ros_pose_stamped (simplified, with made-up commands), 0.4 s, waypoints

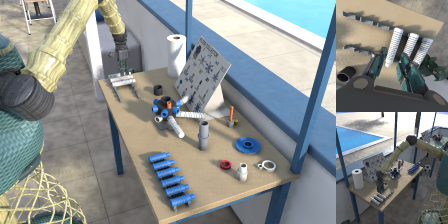R 848 32 905, 0 0 -100, 60 80 0, 37. Base. Camera -445 -1095 1775, 69 44 -57, 53 -85 -2
pose: {position: {x: 0.8476, y: 0.0322, z: 0.9053}, orientation: {x: -0.318, y: -0.948, z: 0.000, w: 0.001}}
gripper: {position: 0.0371}
base: {forward: 0.0000, left: 0.0000, turn_left: 0.000}

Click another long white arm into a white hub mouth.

pose: {position: {x: 0.8478, y: 0.0328, z: 0.8281}, orientation: {x: -0.318, y: -0.948, z: 0.000, w: 0.001}}
